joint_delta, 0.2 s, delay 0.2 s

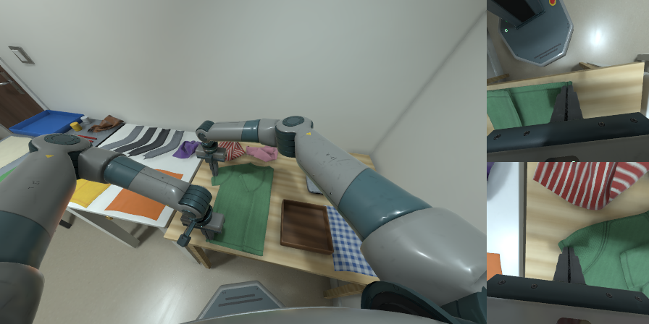R joints 80 -1 -102 59 87 -74 80, 674 75 15, 0 0 -100, -31 -95 0, 2. L joints 81 26 -116 133 -117 75 -85, 367 94 15, 0 0 -100, 32 95 0, 2. Torso joints 735. Base. Camera 135 -8 660, 68 -8 -73, -11 -99 0

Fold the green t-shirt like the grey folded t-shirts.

R522552523586500508528501 L510472504506514534530501
